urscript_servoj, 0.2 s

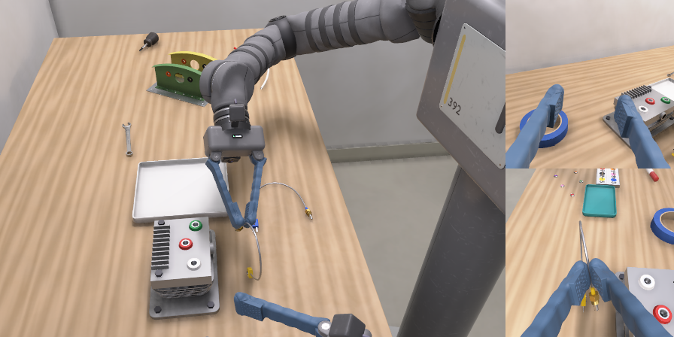R joints 53 46 -59 115 -101 59 -59, 484 -13 139, 9 83 -54, 99 0 17, 1. L joints 47 77 -65 124 165 3 82, 554 210 195, 72 -68 -17, -69 -71 -8, 60. Camera 610 531 731, -19 -73 -65, -97 26 0
servoj([0.9300, 0.8095, -1.0327, 2.0029, -1.7584, 1.0299, -1.0239]) # right
rq_move(253) # right
servoj([0.8195, 1.3512, -1.1409, 2.1639, 2.8798, 0.0525, 1.4314]) # left
rq_move(132) # left

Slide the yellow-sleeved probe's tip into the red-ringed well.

servoj([0.7655, 0.8094, -0.9025, 1.9186, -1.4832, 0.9351, -1.3827]) # right
rq_move(255) # right
servoj([0.8202, 1.3514, -1.1418, 2.1641, 2.8796, 0.0534, 1.4309]) # left
